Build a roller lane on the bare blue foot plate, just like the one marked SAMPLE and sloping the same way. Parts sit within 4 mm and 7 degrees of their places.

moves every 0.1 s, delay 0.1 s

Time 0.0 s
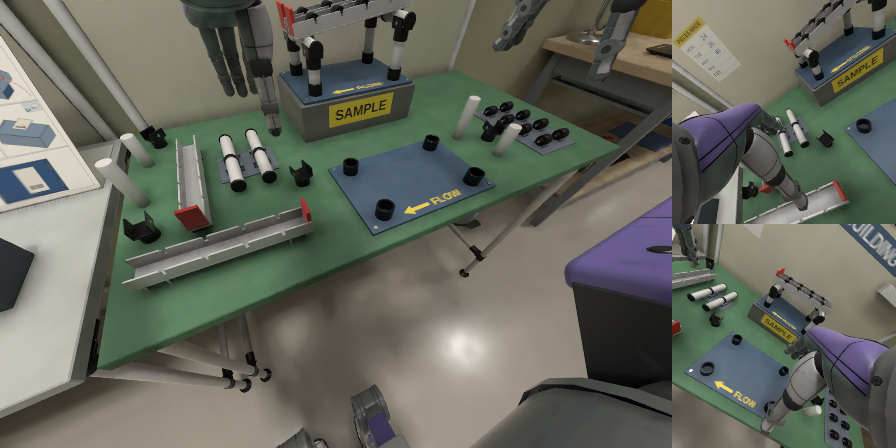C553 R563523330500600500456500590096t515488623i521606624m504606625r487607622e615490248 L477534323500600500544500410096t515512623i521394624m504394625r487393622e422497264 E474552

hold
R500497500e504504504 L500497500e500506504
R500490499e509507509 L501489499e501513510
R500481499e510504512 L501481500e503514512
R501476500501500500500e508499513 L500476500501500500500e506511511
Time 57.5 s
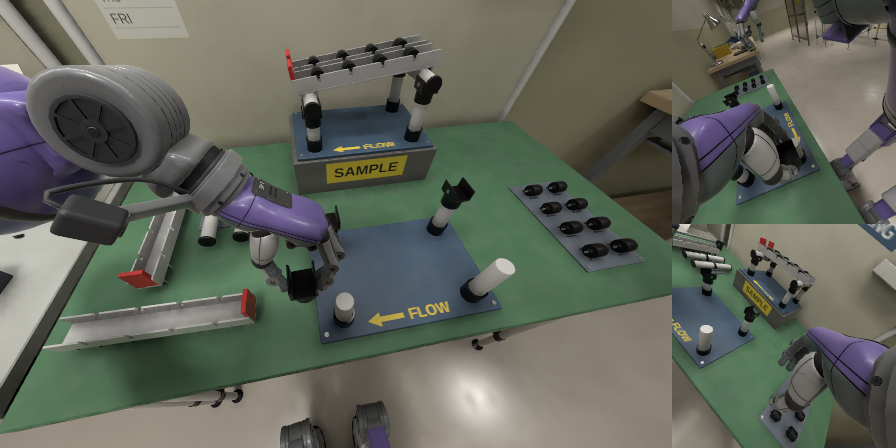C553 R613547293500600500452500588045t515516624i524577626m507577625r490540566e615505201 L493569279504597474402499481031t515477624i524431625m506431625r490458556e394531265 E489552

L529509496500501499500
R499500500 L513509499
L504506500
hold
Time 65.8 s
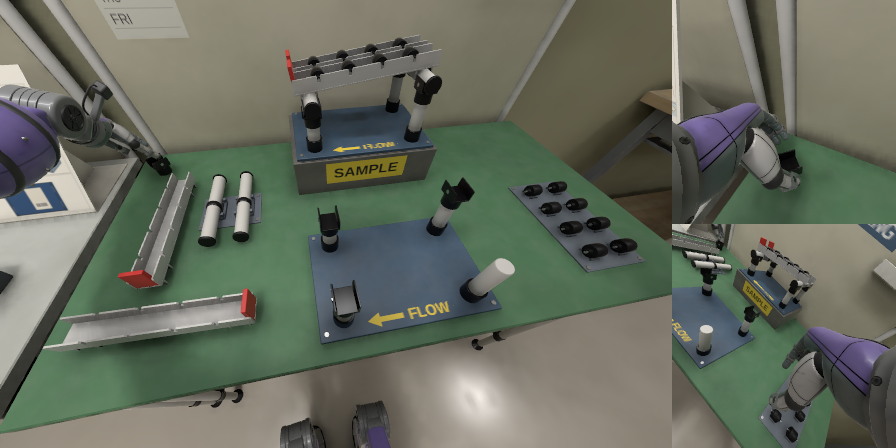C553 R613547293500600500452500588028t515517624i515576626m506543574r490540566e615505201 L378587377528588538581499442055t515488624i524418625m506418625r490460566e399539270 E489552

hold
hold
hold
L501506500t500497500i500502500m500502500
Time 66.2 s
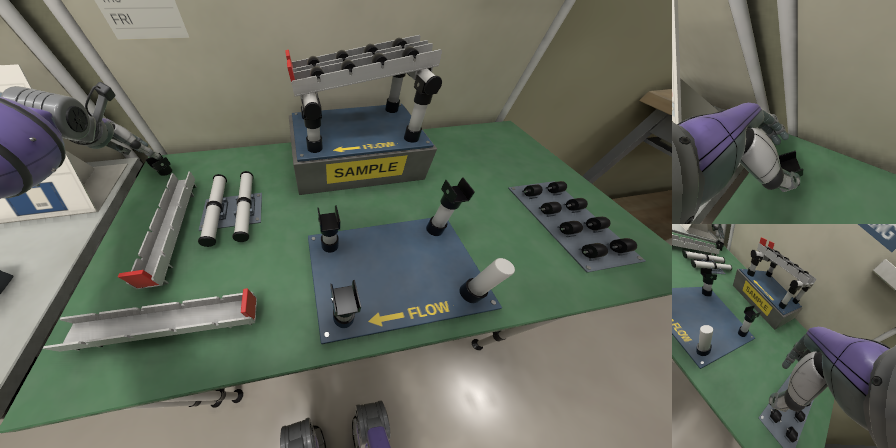C553 R613547293500600500452500588028t515517624i515576626m506543574r490540566e615505201 L378588378527588538582500442055t515488624i524418625m506418625r490460566e400539271 E489552

L501512500t500494500i500505500m500505500
L500517500t500494500i500505500
L500518500t500495500i500505500m500505500
L500514500t500496500i500505500m500505500e503503502
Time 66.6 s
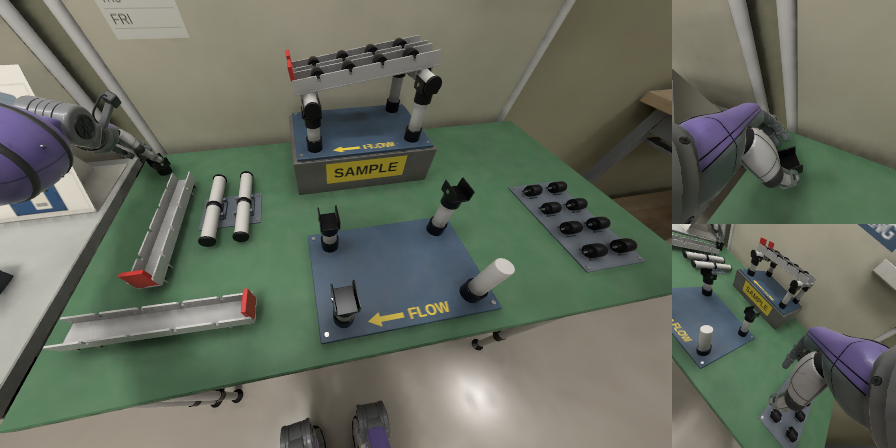C553 R613547293500600500452500588028t515517624i515576626m506543574r490540566e615505201 L378592378527588538582500442046t515483624i524423625m506422625r490460566e401541272 E489552

L500510500t500497500i500505500m500505500
Lt500497500i500505500m500505500
Lt500496500i500505500m500505500
L500500500t500496500i500505500m500505500
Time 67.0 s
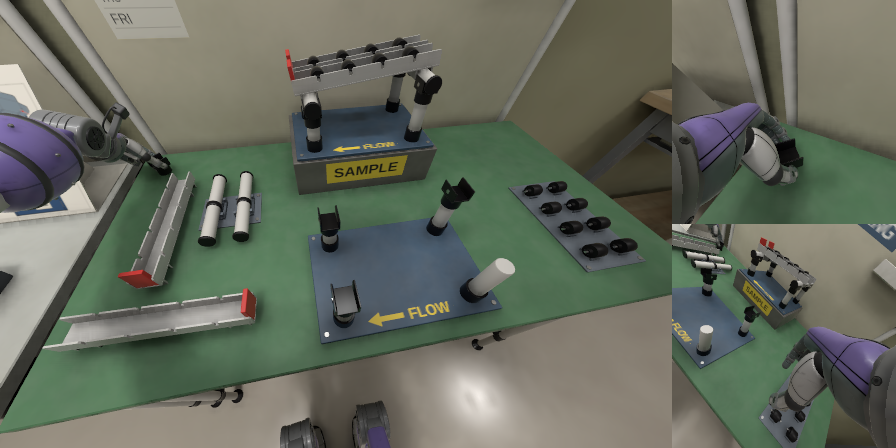C553 R613547293500600500452500588028t515517624i515576626m506543574r490540566e615505201 L378596378527588538582500442036t515479624i524429625m506428625r490460566e402542272 E489552

Lt500498500i500501500m500501500
Lt501491498i499504499m500503498r500500498
Lt501484496i499506498m500506497r500500497
Lt501483496i499508498m500507497r500500497
Lt501483496i499509498m500509498r500500497
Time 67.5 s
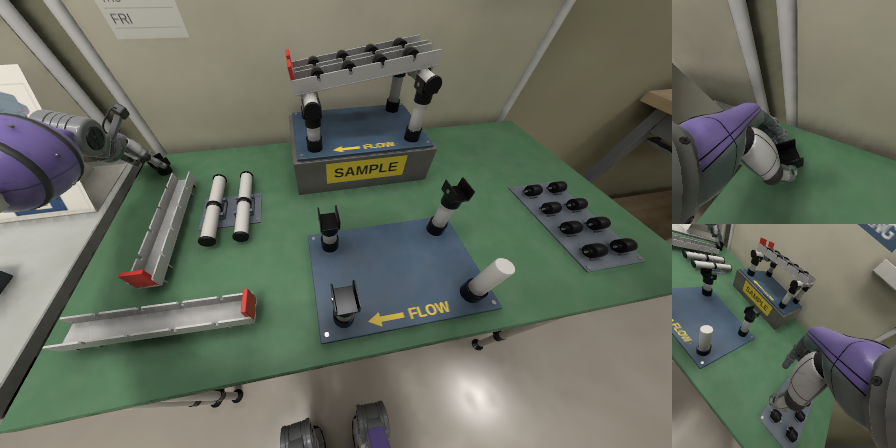C553 R613547293500600500452500588028t515517624i515576626m506543574r490540566e615505201 L378596378527588538582500442031t515477624i523431625m506431625r490460564e402542272 E489552

L501497499r500500497
L503485499r500500497
L506472497500502500500r500500497
L518465491500507500500
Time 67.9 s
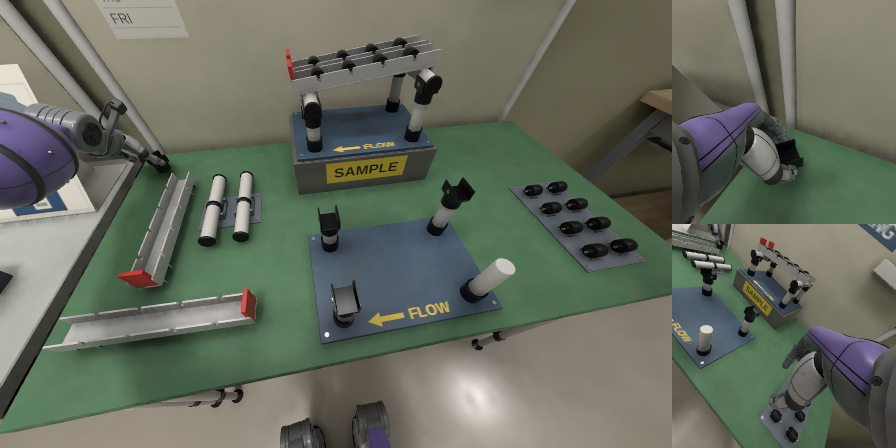C553 R613547293500600500452500588028t515517624i515576626m506543574r490540566e616505201 L379592377527588538582500442031t515477624i523431625m506431625r490460560e401541271 E489552

L531465484500512500500r500499498
L541472480500516499500
L546481478500518499500e482490477
L548488477500518499500r500499499e486492481
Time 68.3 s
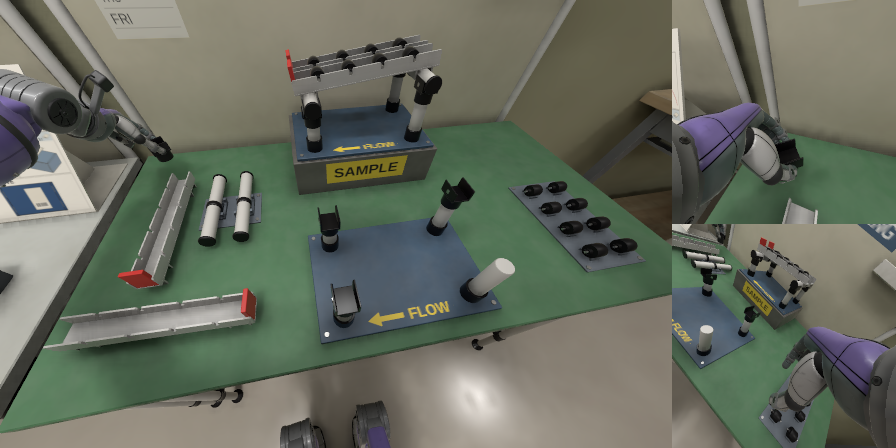C553 R613547293500600500452499588028t515517624i515576626m506543574r490540566e616505201 L393579370533588533570500428031t515477624i523431625m506431625r490459558e392535262 E489552

L550490477500519499500
L550492477499519499500
L550492477499519500500r500499499
L550491477499519500500
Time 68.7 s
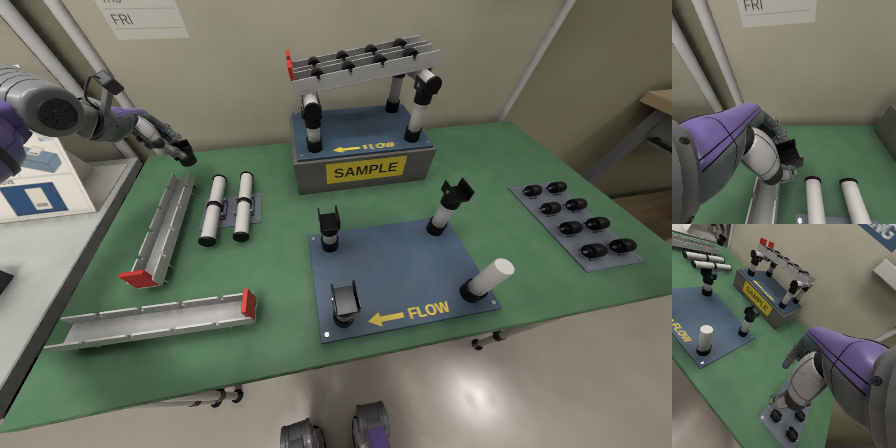C553 R613547293500600500452499588028t515517624i515576626m506543574r490540566e616505201 L415575360541588523548500412031t515477624i523431625m506431625r490458557e387533255 E489552

L552491476500520499500e497496495
L550491477500519499500e499495499
L551491477499519499500e501496502
L551491477499519499500e502497504
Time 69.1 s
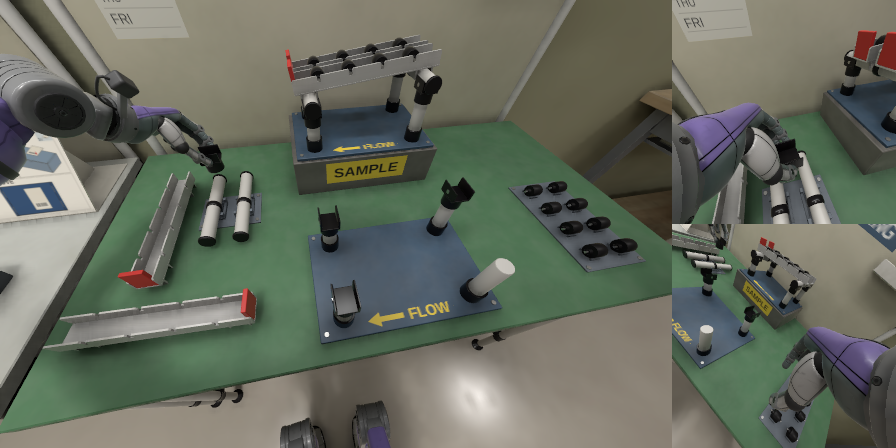C553 R613547293500600500452500588028t515517624i515576626m506543574r490540566e616504201 L437571349545589511522501402031t515477624i523431625m506431625r490457556e386531252 E489552

L550491478500519499500
L551491477500519499500
L550490478500518500500
L550492477499519500500
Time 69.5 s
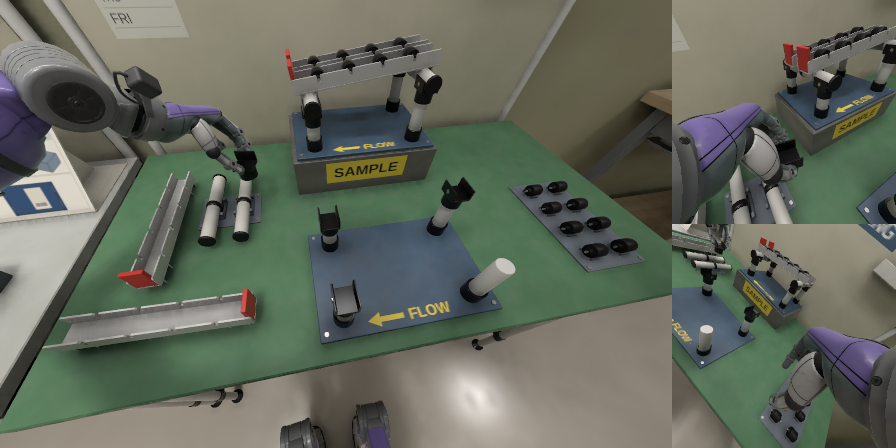C553 R613546293500600500452500588028t515517624i515576626m506543574r490540566e616504201 L459567339547588498494501400031t515477624i523431625m506431625r490457556e387530255 E489552

L550491478499519499500e512495518
L551491477500519499500
L550492477500518500500
L551495477500518500500
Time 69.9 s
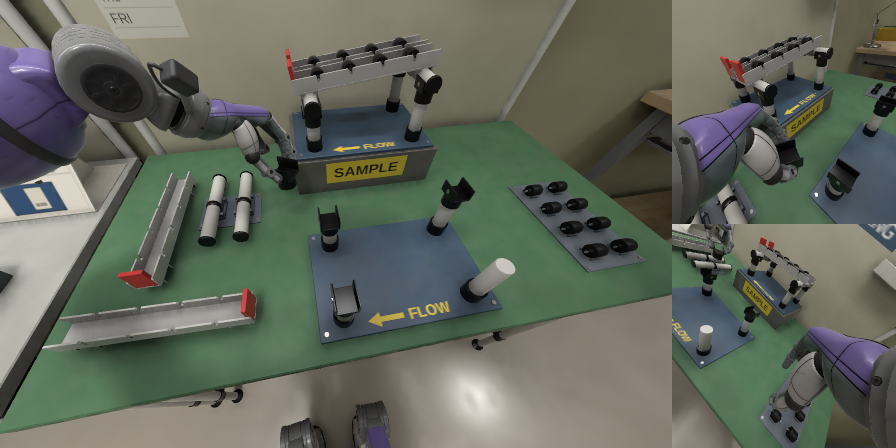C553 R613547293500600500452500588028t515517624i515576626m506543574r490540566e615504201 L480564328544588485467500406031t515477624i523431625m506431625r490457556e392528263 E489552

L551497477500518500500
L552498477500519499500e526499526
L552498477500519499500e529498526
L551498477500519500500e533500526
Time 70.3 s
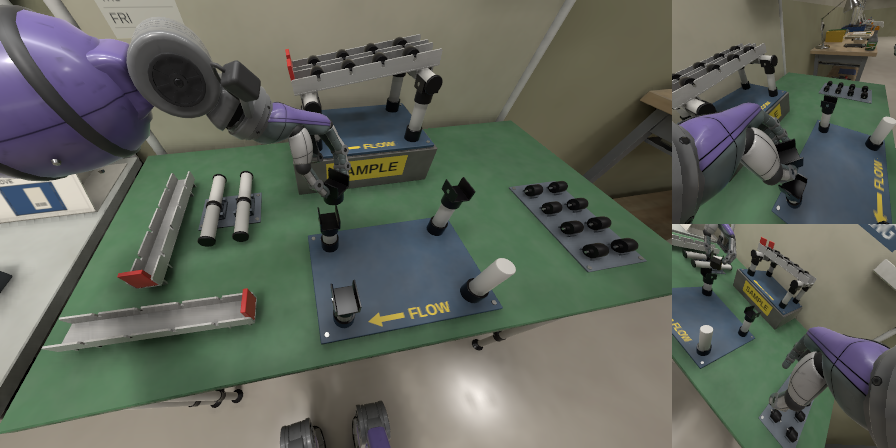C553 R613546293500600500452500588028t515517624i515576626m506543574r490540566e615504201 L502562318538588473442500418031t515477624i523431625m506431625r490457556e402528273 E489552

L552498476500518500500e537501526
L551498477500518499500e539502524
L552498476500519499500e544503523
L552498476500518500500e548503521
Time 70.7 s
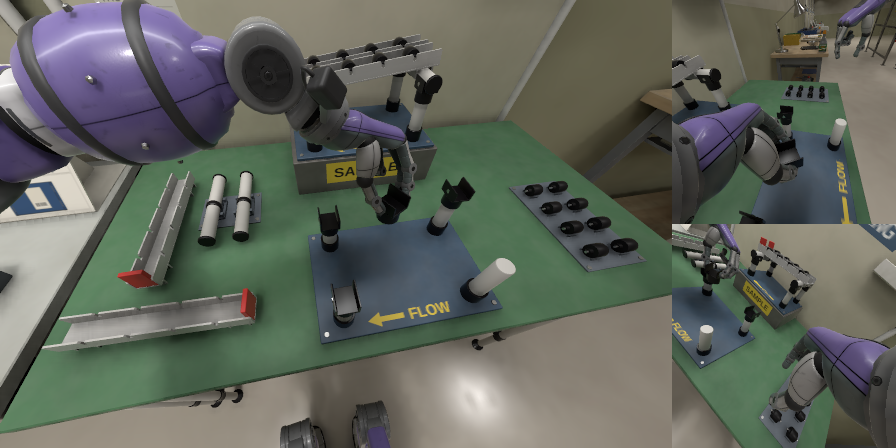C553 R613547293500600500452500588028t515517624i515576626m506543574r490540566e615505201 L524561307529588463422500438031t515477624i523431625m506431625r490457556e418528284 E489552

L551499476500518500500e551503518
L551499476500518500500e552504514
L552499476500518499500e554502510
L551501477500518499500e554493506
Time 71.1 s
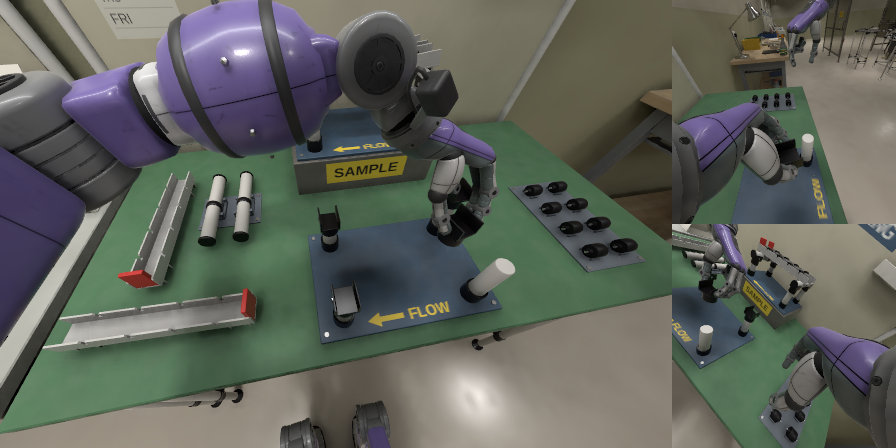C553 R613547293500600500452500588028t515517624i515576626m506543574r490540566e616505201 L546561296518588457408500462031t515477624i523431625m506431625r490457556e439530292 E489552

L545502480500516500500e551486502
L531507486500511500500e535493499
L518510492500506499500
L507507497
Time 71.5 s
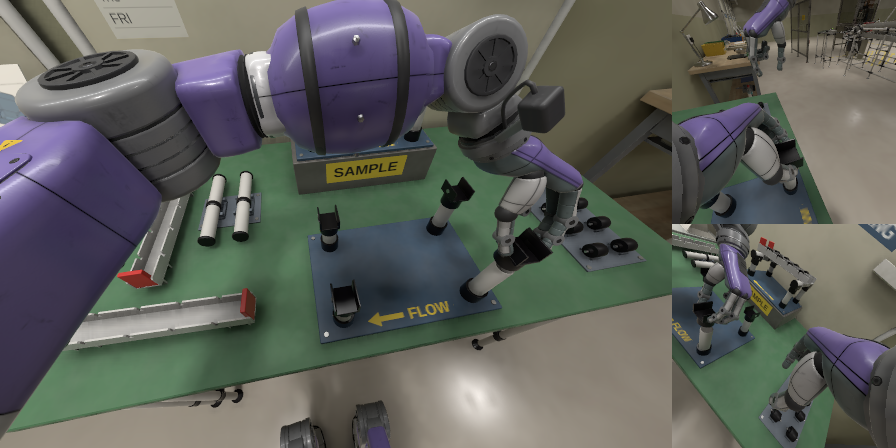C553 R613547293500600500452500588028t515517624i515576626m506543574r490540566e615505201 L562563289508588454402500482031t515477624i523431625m506431625r490457556e460527294 E489552

hold
hold
hold
L499501501501500500500
L499503501502500500500
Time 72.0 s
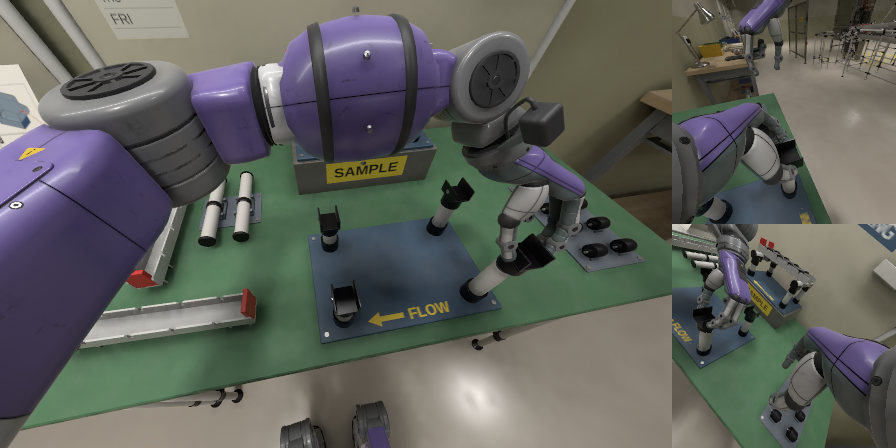C553 R613547293500600500452500588028t515517624i515576626m506543574r490540566e615505201 L563565288509588453402500483031t515477624i523431625m506431625r490457556e462528293 E489552

L500504501502499499500
L500505501
L500505501
L500505501
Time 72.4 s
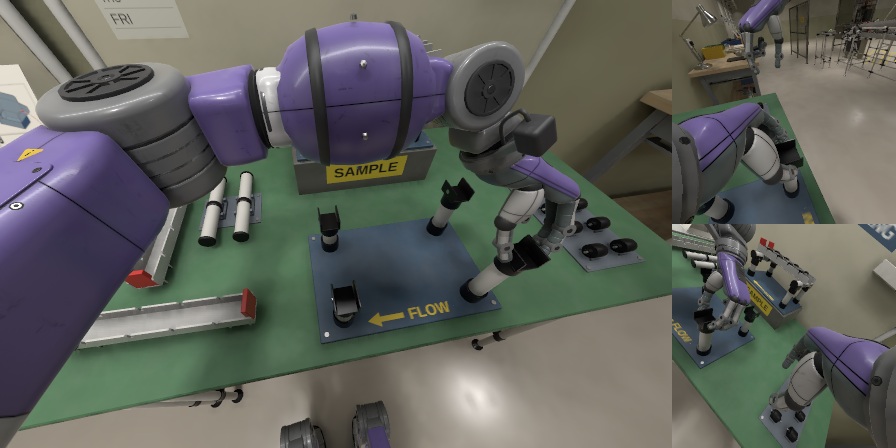C553 R613547293500600500452500588028t515517624i515576626m506543574r490540566e616505201 L563566289510589456402501482031t515477624i523431625m506431625r490457556e462529294 E489552

L500505500
L500505500
L500506500
L500506500
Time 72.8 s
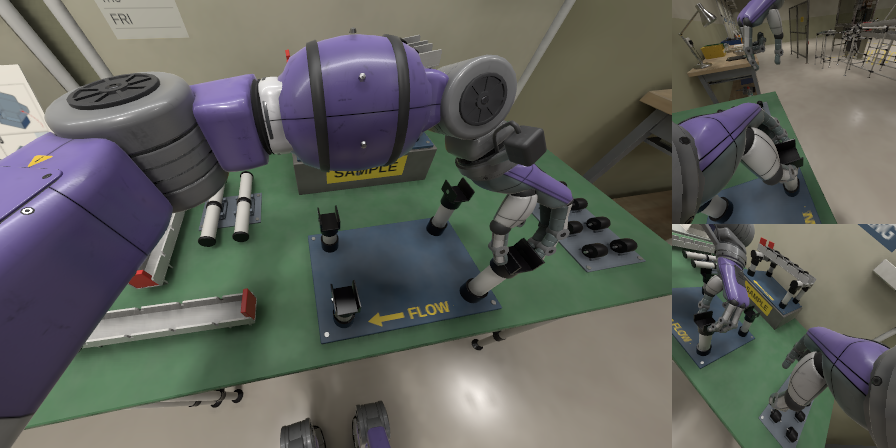C553 R613547293500600500452500588028t515517624i515576626m506543574r490540566e616505201 L563569289510589455402502482031t515477624i523431625m506431625r490457556e461530294 E489552

L500505500
L500505500
L500505500
L500505500
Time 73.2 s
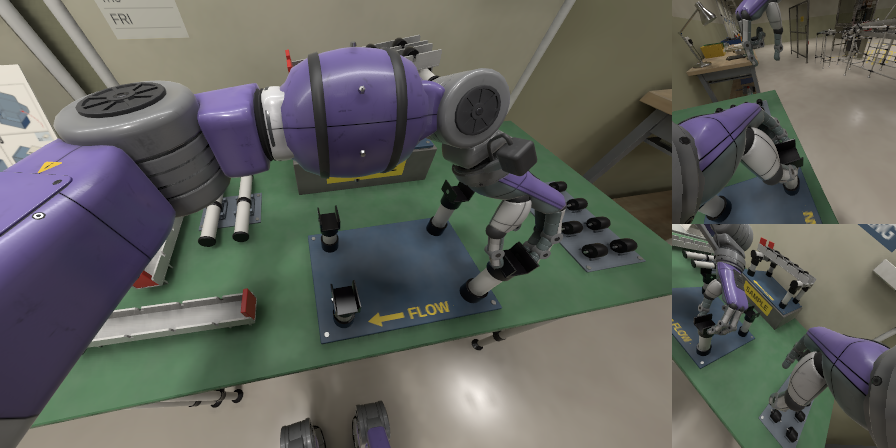C553 R613547293500600500452500588028t515517624i515576626m506543574r490540566e616505201 L563571289510589456402502482031t515477624i523431625m506431625r490457556e462532294 E489552

L500504500
hold
hold
Lt501487498i500506499m499507498
L500500500t500496499i500502499m500502499
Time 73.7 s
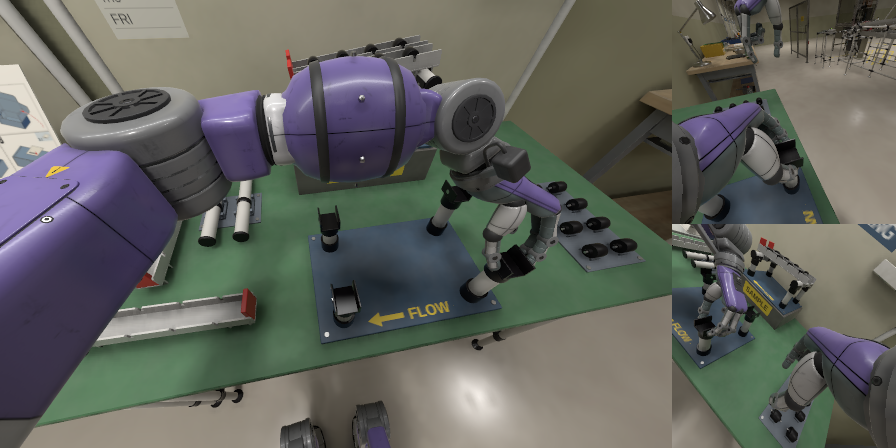C553 R613547293500600500452500588028t515517624i515576626m506543574r490540566e616505201 L563573289510589455402502482031t515477624i523431625m506431625r490457556e462533294 E489552

Lt500501500i500499500m500499500
Lt500501500m500499500
Lt500501500i500498500m500498500
Lt500502500i500498500m500498500
Lt500505500i500494500m500494500r500501502
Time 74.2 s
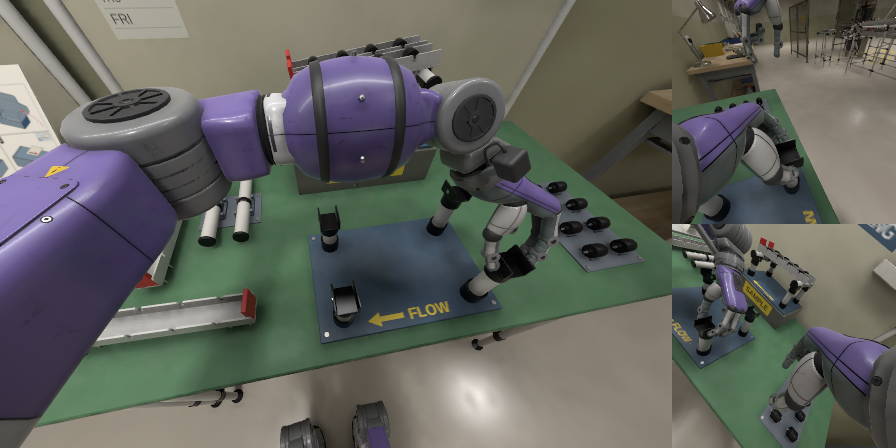C553 R613547293500600500452500588028t515517624i515576626m506543574r490540566e616505201 L563573289510589456402502482036t515479624i524429625m506429626r490457556e462533294 E489552

Lr500501505
Lt500502500r500501505
L500499500r500501506
L500493500t500502500i500498500m500498500r500501505
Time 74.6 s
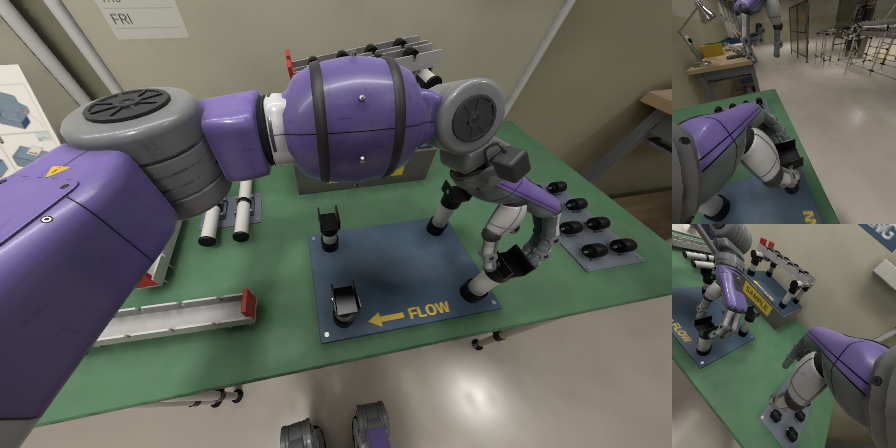C553 R613547293500600500452500588028t515517624i515576626m506543574r490540566e616505201 L563573289510589455402502482045t515483624i524423625m506423626r490458561e462533293 E489552

L499479500r500501504
L490472504502500500500e491481501
L474475511504500501500e477481501
L459484518504500501500e465488500
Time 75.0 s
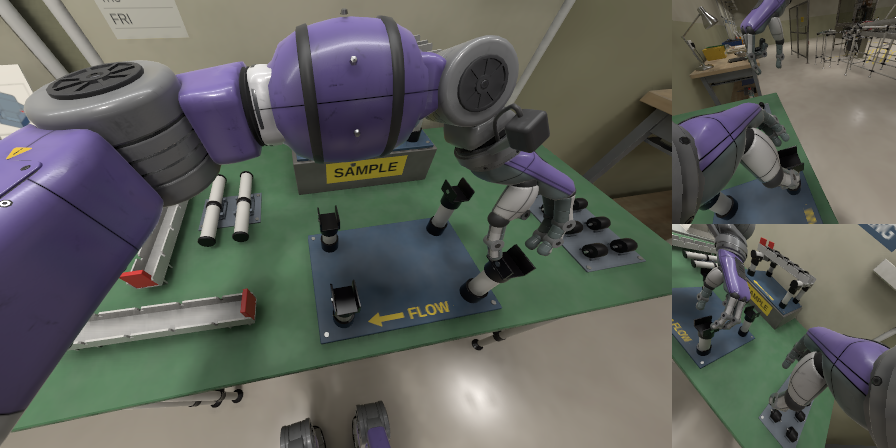C553 R613547293500600500452500588028t515517624i515576626m506543574r490540566e615504201 L560564290509590458402502482048t515485624i524422625m506422626r490460566e460528294 E489552

L453495521504500501500
L449502523505500501500
L450505522506501502500
L449506522506501502500e461502492
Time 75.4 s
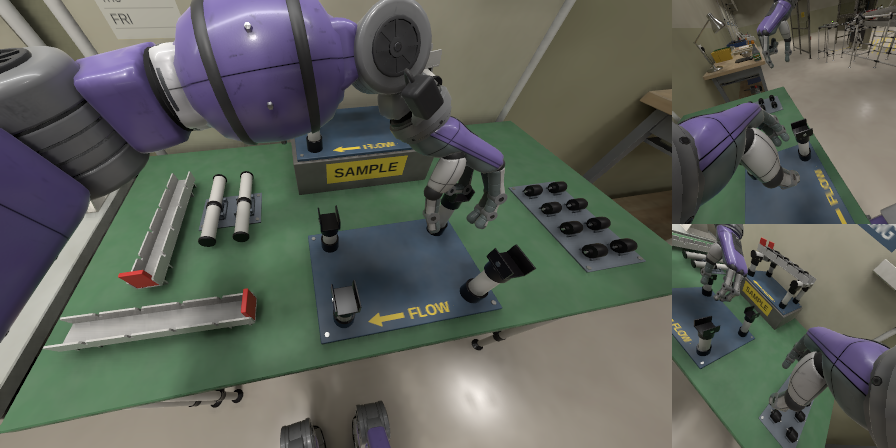C553 R613547293500600500452499588028t515517624i515576626m506543574r490540566e616505201 L540562299509593464402502482049t515485624i524422625m506422626r490460566e443526293 E489552

L450506521505500502500e463502490
L451506521505500502500e464503488
L450507523506500502500e467504487
L451507522505500501500e469505486
